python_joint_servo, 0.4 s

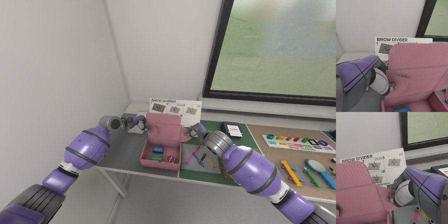R joints 44 35 -42 108 13 -54 93, 551 -87 162, 30 60 -75, 90 -44 0, 0, tips 15 40 124, 21 52 125, 5 53 125, -12 54 121. L joints 48 30 -25 88 56 -53 29, 577 119 159, -1 -62 -79, -100 1 0, 1, tips 13 -41 123, 20 -57 125, 5 -57 124, -13 -58 122. Torso joints 470. Base. Camera 153 3 635, 77 3 -64, 3 -100 0
right.servo_j([0.776, 0.608, -0.724, 1.877, 0.219, -0.949, 1.616])
right.gripper.move(0.000)
right.move_thumb(0.015, 0.040, 0.124)
right.move_index(0.021, 0.052, 0.125)
right.move_middle(0.005, 0.053, 0.125)
right.move_ring(-0.012, 0.054, 0.121)
left.servo_j([0.839, 0.527, -0.440, 1.540, 0.978, -0.927, 0.502])
left.gripper.move(0.001)
left.move_thumb(0.013, -0.041, 0.123)
left.move_index(0.020, -0.057, 0.125)
left.move_middle(0.005, -0.057, 0.124)
left.move_ring(-0.013, -0.058, 0.122)
torso.move(0.470)
base.move(0.000, 0.000, 0.000)

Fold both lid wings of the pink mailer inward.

right.servo_j([0.697, 0.439, -0.702, 1.943, -0.129, -1.239, 1.844])
right.move_thumb(0.018, 0.063, 0.113)
right.move_index(0.020, 0.040, 0.119)
right.move_middle(0.005, 0.046, 0.121)
right.move_ring(-0.012, 0.049, 0.119)
left.servo_j([0.839, 0.528, -0.439, 1.542, 0.976, -0.928, 0.504])
left.gripper.move(0.000)
left.move_thumb(0.012, -0.054, 0.118)
left.move_index(0.020, -0.049, 0.122)
left.move_middle(0.005, -0.049, 0.119)
left.move_ring(-0.012, -0.057, 0.121)
